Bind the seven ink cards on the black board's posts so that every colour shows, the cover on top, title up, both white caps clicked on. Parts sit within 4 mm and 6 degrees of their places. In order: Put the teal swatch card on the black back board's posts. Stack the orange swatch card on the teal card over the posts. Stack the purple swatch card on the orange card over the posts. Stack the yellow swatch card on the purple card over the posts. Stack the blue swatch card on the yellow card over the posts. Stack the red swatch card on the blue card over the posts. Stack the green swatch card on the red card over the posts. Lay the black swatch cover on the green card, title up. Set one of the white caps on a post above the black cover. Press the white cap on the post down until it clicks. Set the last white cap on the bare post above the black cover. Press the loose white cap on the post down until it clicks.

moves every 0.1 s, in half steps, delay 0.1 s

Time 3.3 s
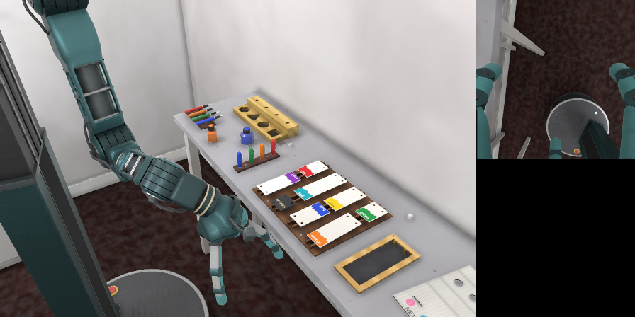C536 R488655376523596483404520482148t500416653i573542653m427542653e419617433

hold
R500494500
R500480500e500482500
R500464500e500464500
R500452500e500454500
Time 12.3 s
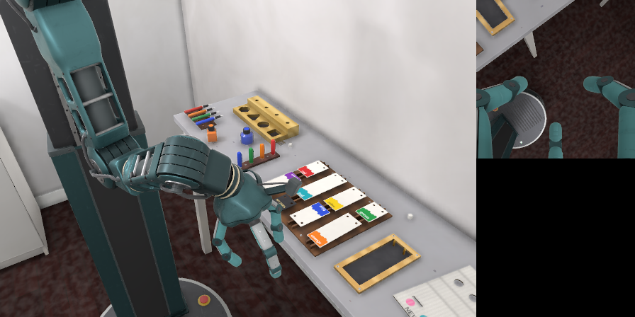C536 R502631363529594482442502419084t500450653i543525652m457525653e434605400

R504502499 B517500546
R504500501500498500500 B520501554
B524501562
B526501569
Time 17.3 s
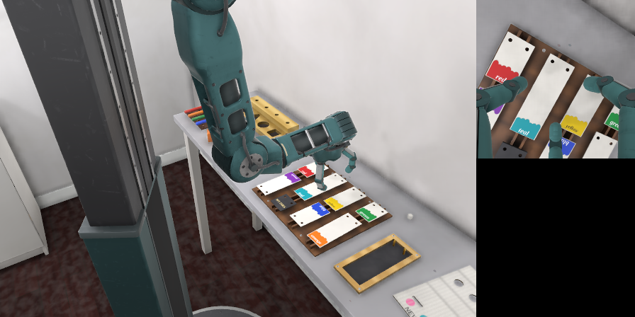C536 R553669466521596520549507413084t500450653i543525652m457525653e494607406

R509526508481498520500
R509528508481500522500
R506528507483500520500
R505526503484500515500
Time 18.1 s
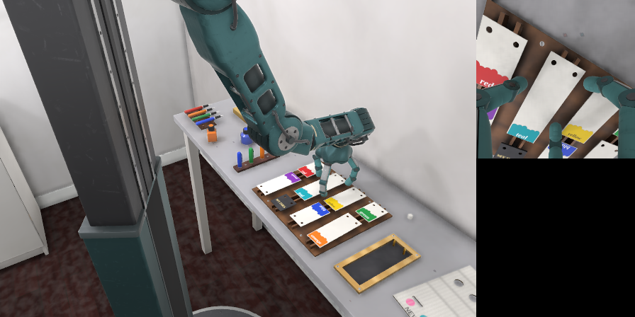C536 R554679467500600501549501413084t500450653i543525652m457525653e510601417

hold
hold
hold
Rt500505500i496498500m504497500
hold
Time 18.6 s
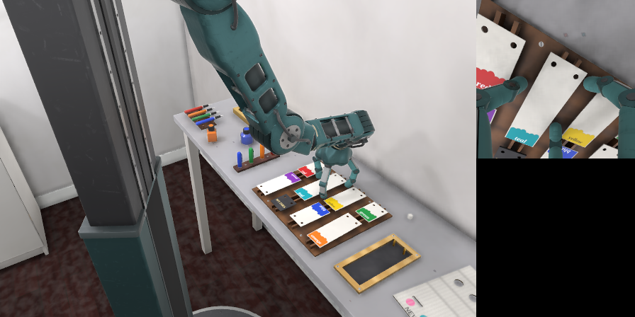C536 R554680467500600500549500413083t500450653i543525652m457525653e511600418

Rt500505500i496498500
Rt500505500i496497500m504497500
Rt500505500i496497500m504497500
Rt500501500i498499500m502499500
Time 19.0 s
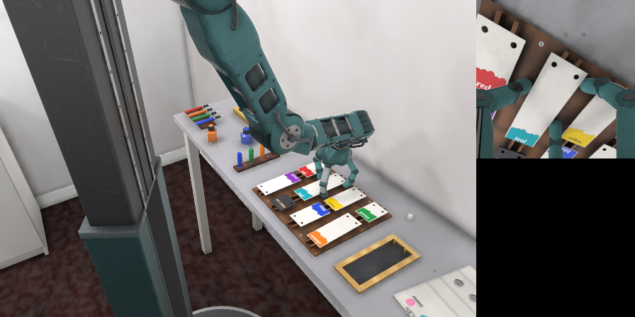C536 R554680467500600500549500413072t500456653i539522653m462522653e511600418

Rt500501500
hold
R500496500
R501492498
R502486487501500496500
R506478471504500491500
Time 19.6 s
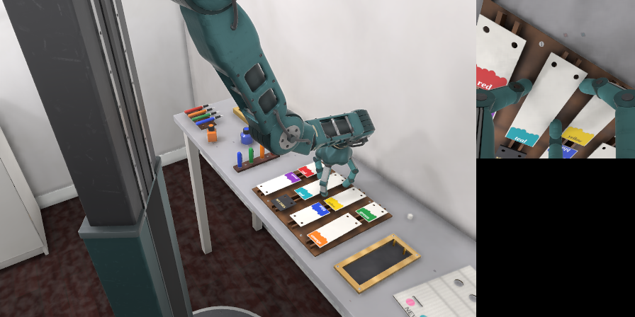C536 R554679467500600500549501413071t500456653i538522653m462522653e511601417

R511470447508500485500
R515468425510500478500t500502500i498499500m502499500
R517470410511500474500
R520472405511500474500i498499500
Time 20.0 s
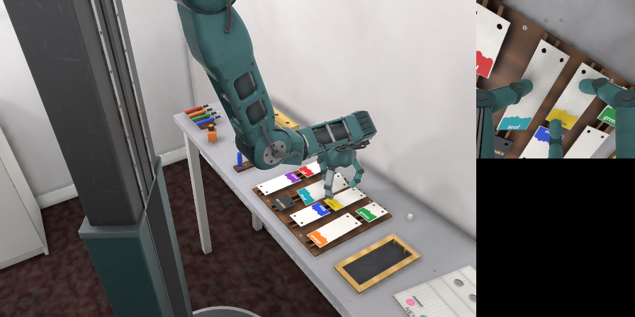C536 R557673455512599507549500413068t500458653i537521653m463521653e498606406

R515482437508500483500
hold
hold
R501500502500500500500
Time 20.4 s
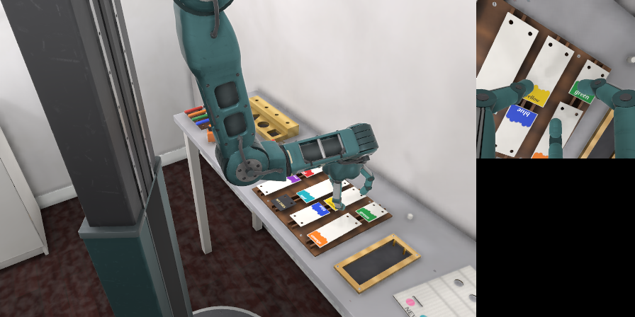C536 R560670444522597512549499413066t500459653i536521653m464521653e493607402

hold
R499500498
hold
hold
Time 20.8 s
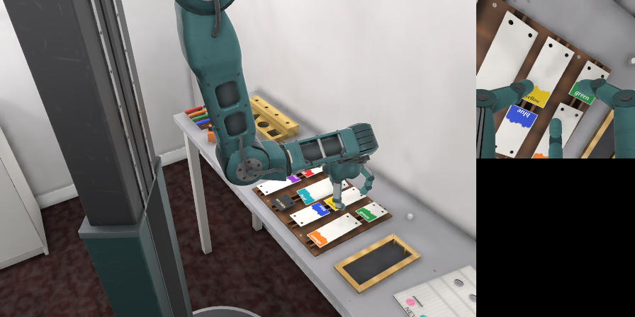C536 R560670444522597512549499413066t500459653i536521653m464521653e493607402

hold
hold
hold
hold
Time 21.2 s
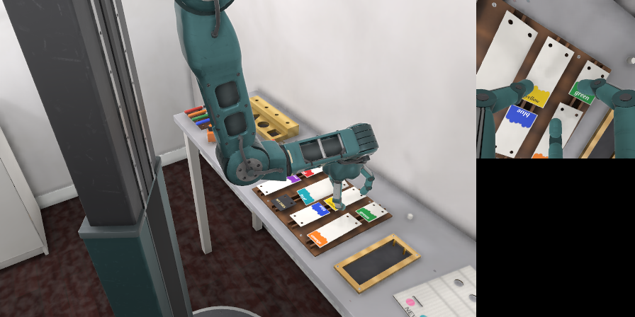C536 R560670444522597512549499413066t500459653i536521653m464521653e493607402

R496498509502500499500t500496500i504502500m497502500
R494498523t500491500i508505500m492504500
R490498543506500498500
R484496561510500499500
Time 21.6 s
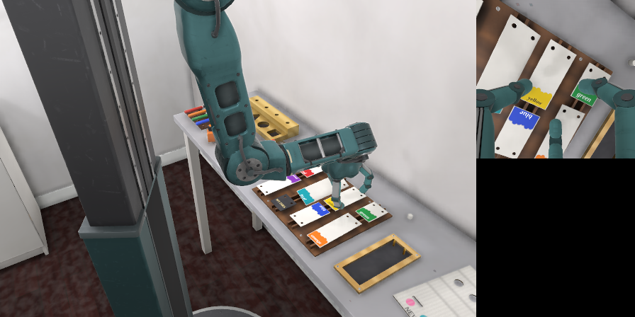C536 R559669446523597512549500413073t500455653i539522653m462522653e493607402

R481496570512498499500
R482494568510498499500
R488496551508500498500
R493496531506500498500
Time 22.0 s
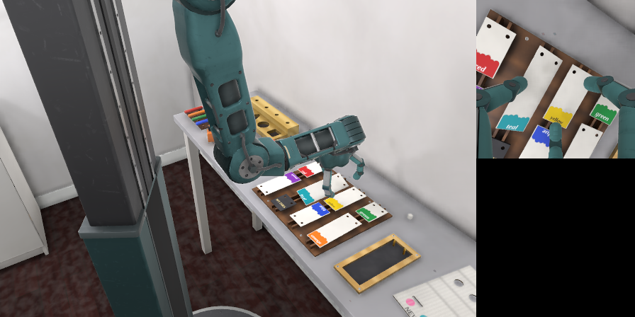C536 R555668461523595520550506413084t500450653i544525653m457525653e493607405

R496498514
hold
hold
R500500500
hold
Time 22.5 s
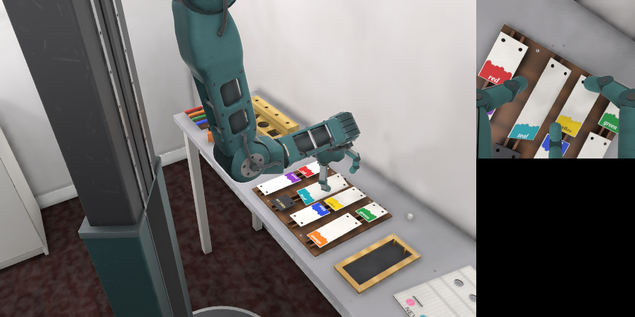C536 R555668464524595521550507413084t500450653i544525653m457525653e492607405

R497502503499500504500
R495502506498500507500
R491504511498498513500
R484508515495498520500
R479512521493498527500
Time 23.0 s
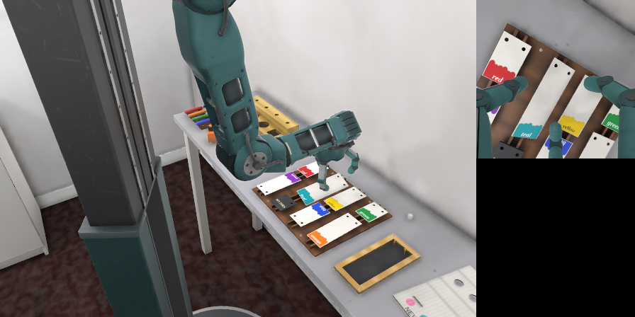C536 R553669466517596520550509414084t500450653i544525653m457525653e496606407

R478514523492498529500
R479514521493498527500
R482516518496498522500
R488516510496500516500
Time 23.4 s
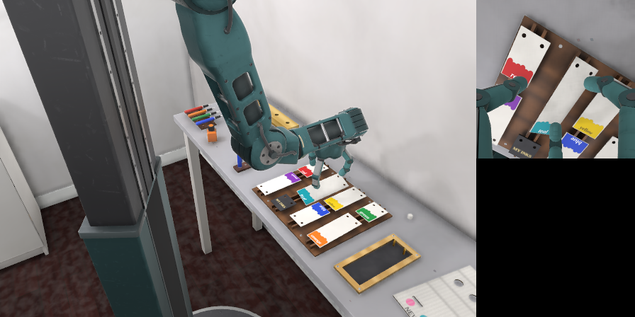C536 R548672470500599516549514414084t500450653i544525653m457525653e502604411

R493516506498500509500
R496514501
R500510500
R500508500
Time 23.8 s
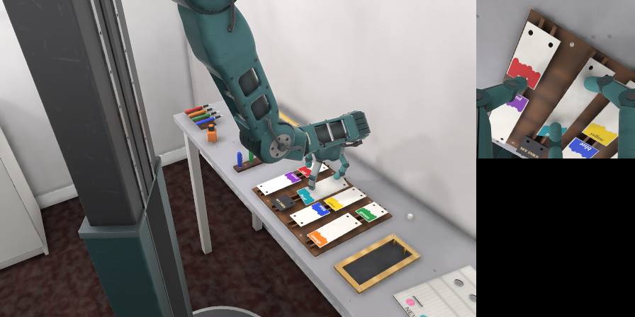C536 R546675471492599514548516414084t500450653i544525653m457525653e506603414

R501510502
R499508502
R499506504
R497506505
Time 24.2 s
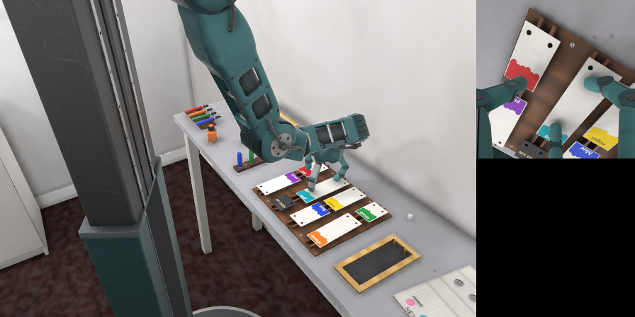C536 R546677472492599514548516414084t500450653i544525653m456525653e506603414

R494506508
R493506510
R491506511m502499500
R493506510
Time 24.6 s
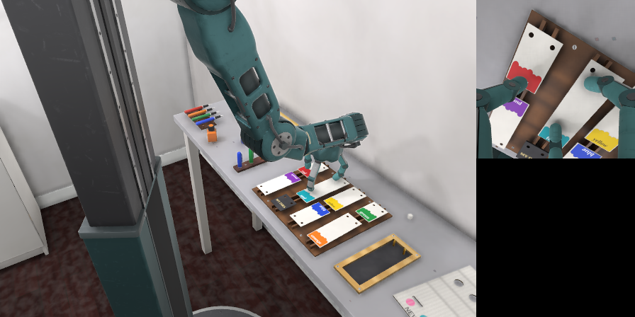C536 R546677473492599514548516414085t500450653i544525652m455526652e506602415

R492504509
R493500506
R495498504
R498494501
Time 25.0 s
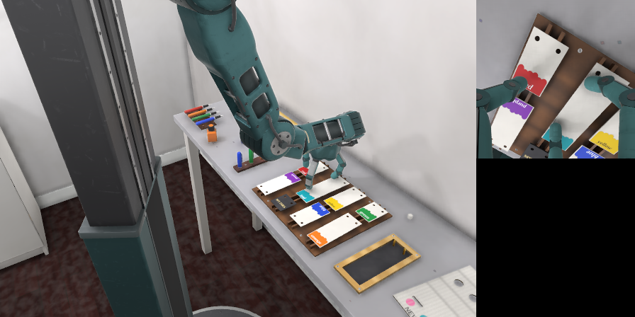C536 R545677475493599514548516414084t500450653i544526652m457525652e506603416

R502490499
R505488494499500496500m499500500
R509486489500500492500
R517488478499500488500
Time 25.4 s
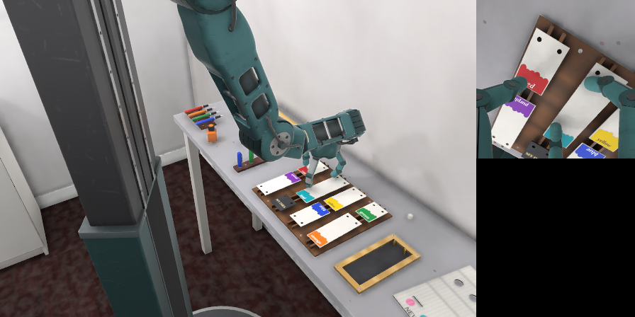C536 R545675475493599514548515414084t500450653i544525653m457525652e505603415

R524490474499502484500
R525494472498502480500
R524496474498502480500
R519498480498500486500
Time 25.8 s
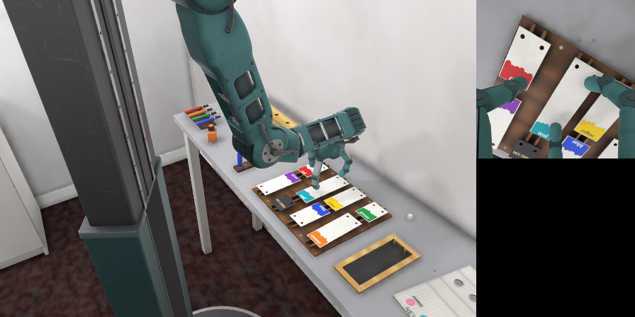C536 R550673469507599513549508413084t500450653i544525653m457525652e500605410

R513500486499500490500
R507500494
hold
hold
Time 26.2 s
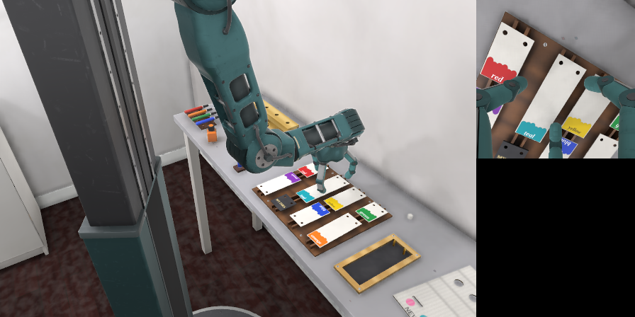C536 R553673466513598512549505413084t500450653i544525653m457525652e499605409

hold
R502502499497500503500
R504506499493500506500
R508510498489500512500
R509516495486500515500
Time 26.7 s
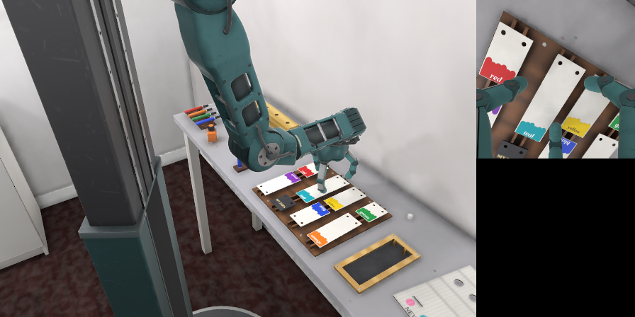C536 R553673466510599509549503413084t500450653i544525653m457525652e502604412

R510518497486500515500
R508518498489500512500
R504514499493500506500
R501510498
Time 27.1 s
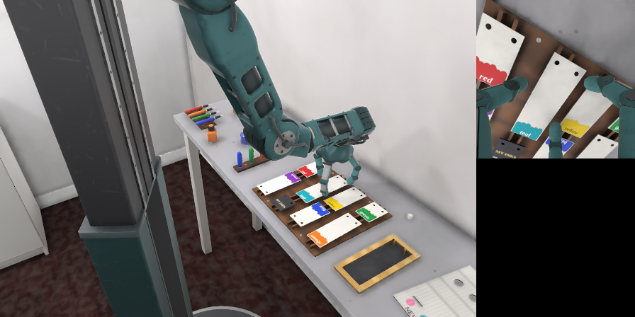C536 R555677465501600501549500413084t500450653i544525653m457525652e509602416

R499508498
R500506500
R500506500
R500506500
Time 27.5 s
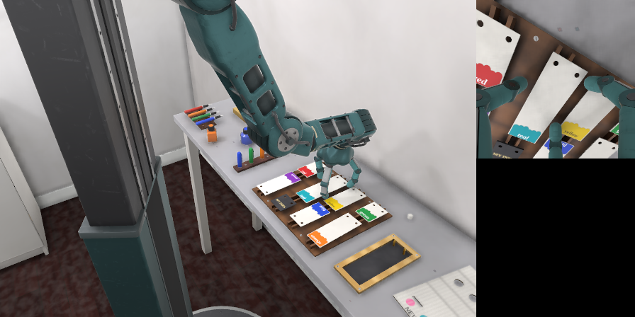C536 R555679465500600500549500413084t500450653i544525653m457525652e510601416

hold
R499500502
R497500505
R496500507
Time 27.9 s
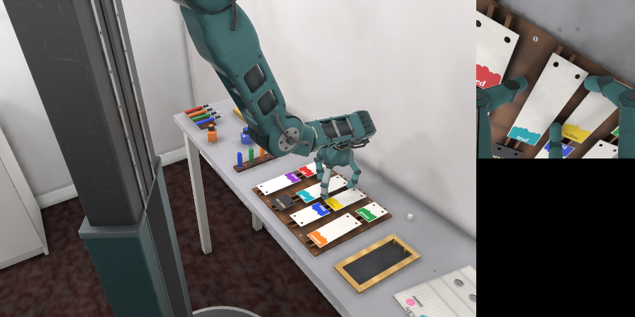C536 R555679465500600500549500413084t500450653i544525653m457525652e510601417

R495500510
R496500509
R497500505
R500500500
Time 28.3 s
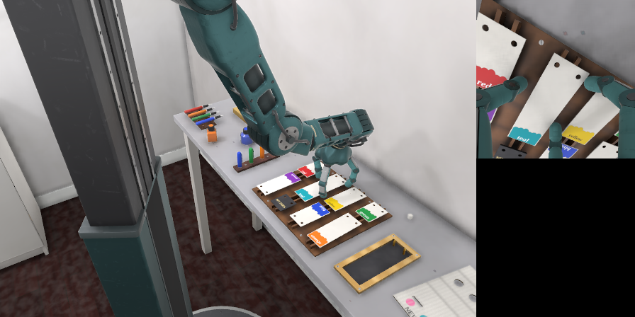C536 R554680467500600500549500413084t500450653i544525653m457525652e510601417

R501502496
R503504495
hold
hold
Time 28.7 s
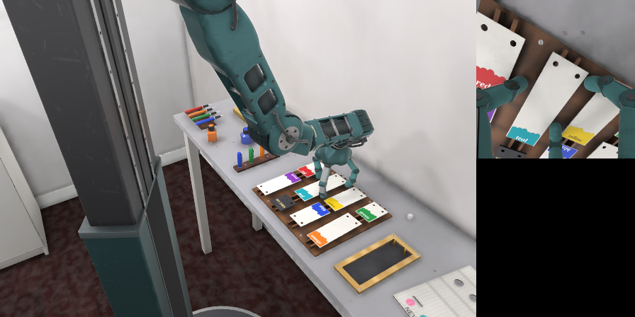C536 R554680467500600500549500413084t500450653i544525653m457525652e510601417

hold
Rt500503500i498499500m502499500
Rt500505500i496498500m504498500
Rt500505500i496498500
Rt500505500i496497500m504498500
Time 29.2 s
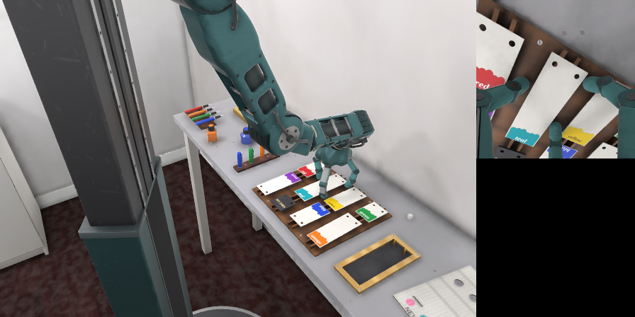C536 R554680467500600500549500413077t500454653i541524653m459523652e510601417

Rt500505500i496497500m504498500
Ri496497500m504498500
Rt500502500i498499500m501499500
hold
hold
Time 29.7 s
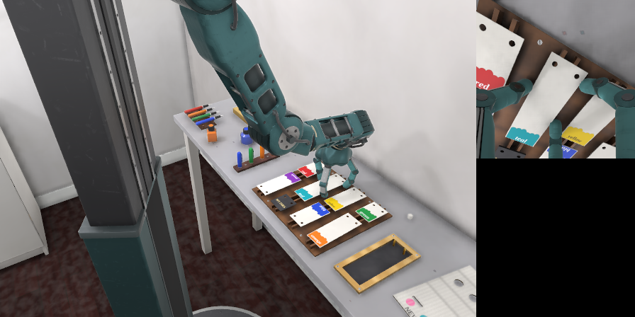C536 R554680467500600500549500413071t500457653i538522653m462522652e510601417

R499496498
R500490494
R505480480503500495500
R509474460507500488500
R512470436509500481500
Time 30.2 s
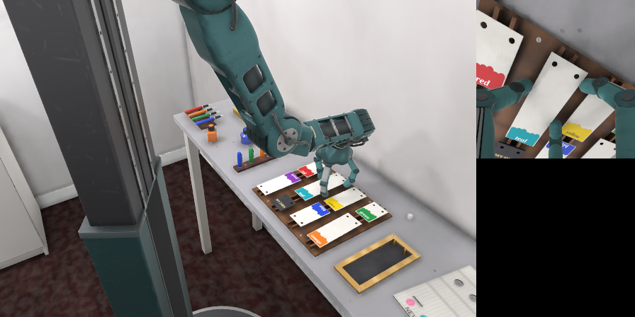C536 R554678465501600500549500413071t500457653i538522653m462522652e508602415

R515468416512500478500
R520470405512500476500
R523474401511500474500
R523482401506500479500
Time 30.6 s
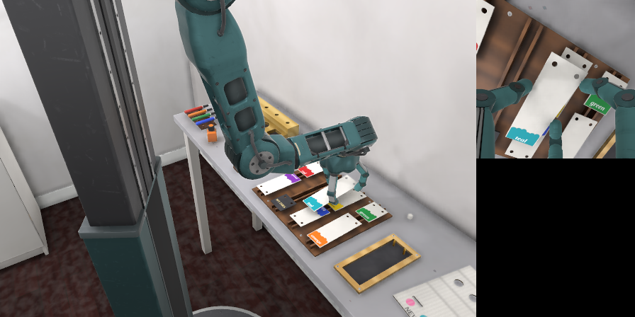C536 R558671449517598509549500413071t500457653i538522653m462522652e496606404

R523490401500500487500
R528504402496502501500
R530516402491502513500
R530524402488500522500
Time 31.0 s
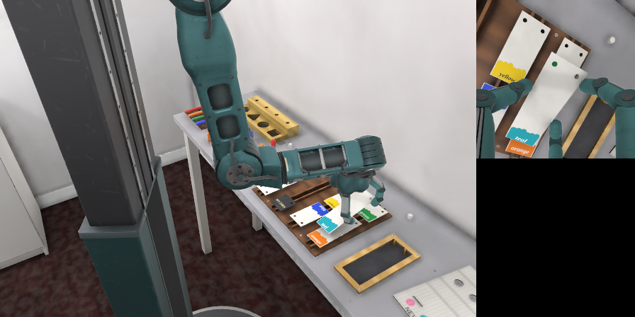C536 R563669428526596512548498412071t500457653i538522653m462522652e492607400

R528528402487500527500
R527526413487500527500
R522522427488500524500
R516516447492500517500
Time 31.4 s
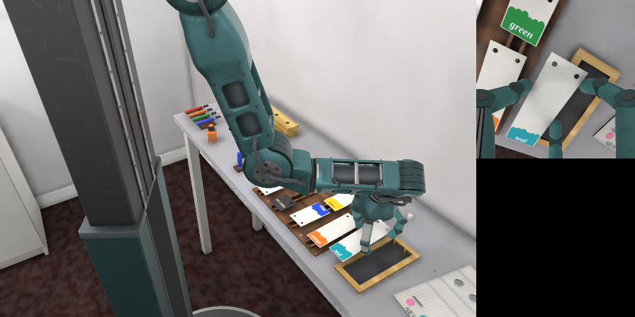C536 R569675406507600503549499413071t500457653i538522653m462522652e512602395

R509508468495500510500
R502504485497500505500
hold
R500500500
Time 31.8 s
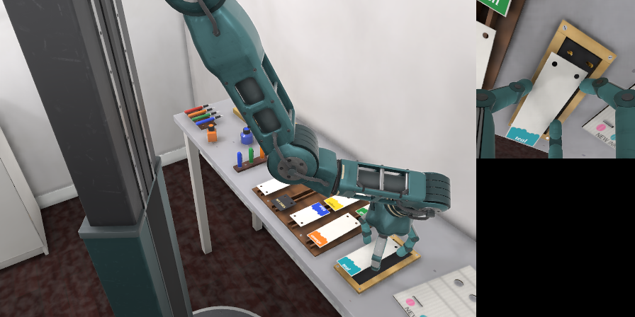C536 R571677400500600500549500413071t500457653i538522653m462522652e517600394

hold
hold
R504500501
R508500500
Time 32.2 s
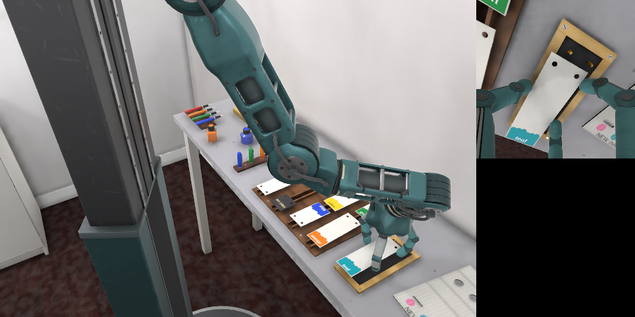C536 R571677400500600500549500413071t500457653i538522653m462522652e517600394

R516500499
R523500500
R523502500
R518506499
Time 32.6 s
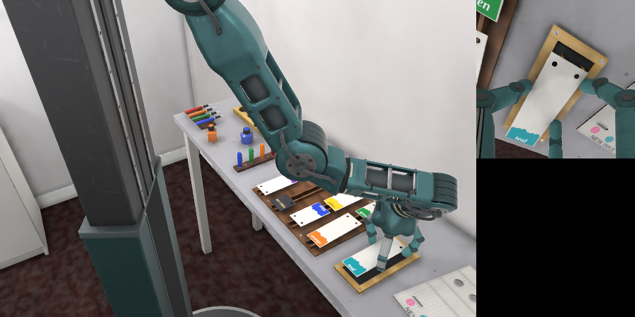C536 R574677400500600500549500413071t500457653i538522653m462522652e520598393

R510510499
R504510501
R501508502
R500506500
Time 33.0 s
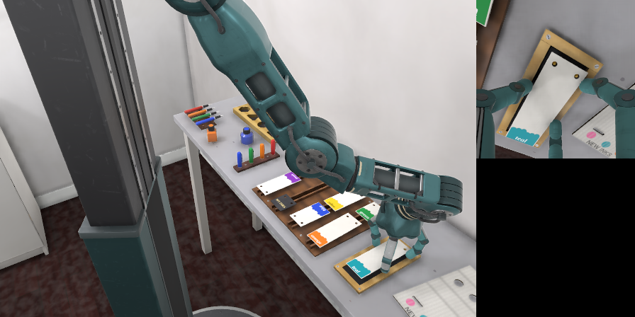C536 R576679400500600500549500413071t500457653i538522653m462522652e524596393

R500504500
hold
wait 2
Rt500500499i500500499
Rt500497500i502501500m498501500
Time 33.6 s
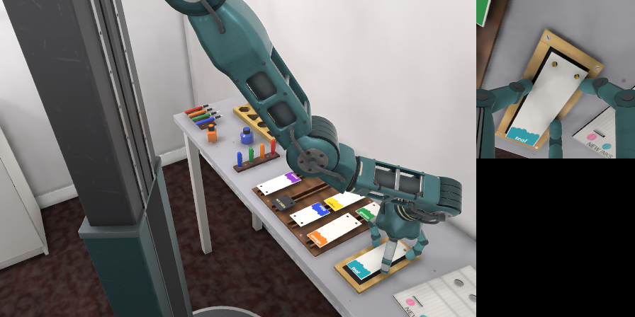C536 R576680400500600500549500413071t500457653i538522653m462522652e525596393

Rt500494500i505503500m495503500
Rt500494500i505503500
hold
Rm498501500
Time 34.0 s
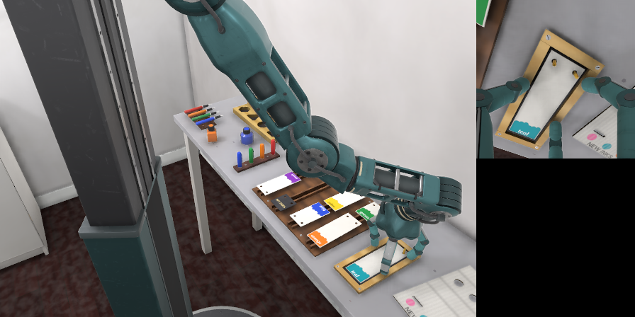C536 R576680400500600500549500413080t500452653i542524653m458524652e525596393

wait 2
R500498500
R500492500
R495486504499498496500
R488480510502498491500
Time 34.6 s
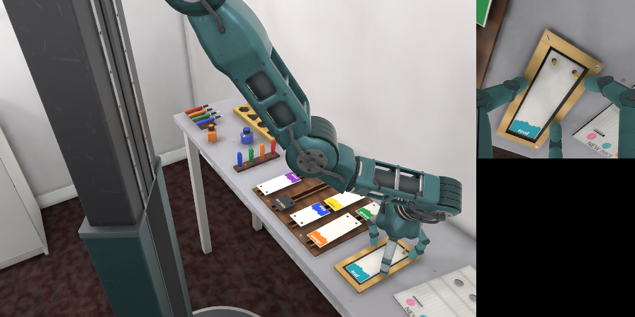C536 R576678400500600500549500413084t500450653i543525652m457525652e523597393

R478478517501498483500
R468478526503500474500
R458480533504498472500
R453484539506498469500
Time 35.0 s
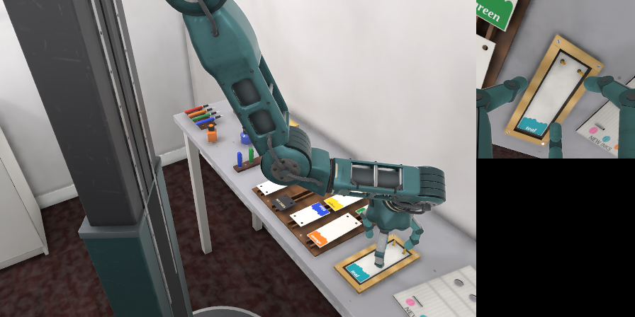C536 R572674404514599502549494413084t500450653i544525652m457525652e505605396

R450484544505498474500
R444484550507496481500
R442484552507496490500
R442486550507496496500
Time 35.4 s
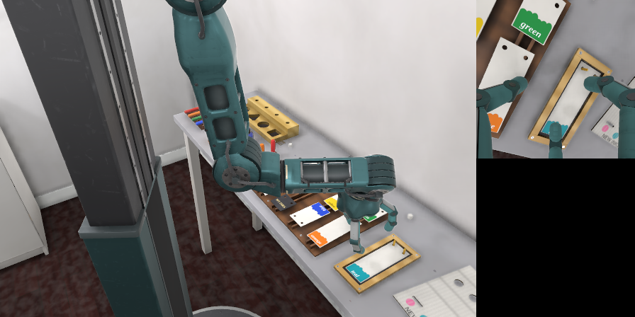C536 R561670414530595506550490414084t500450653i544525652m457525652e485608399

R452488543506496498500
R467492530504498501500
R482496516
hold
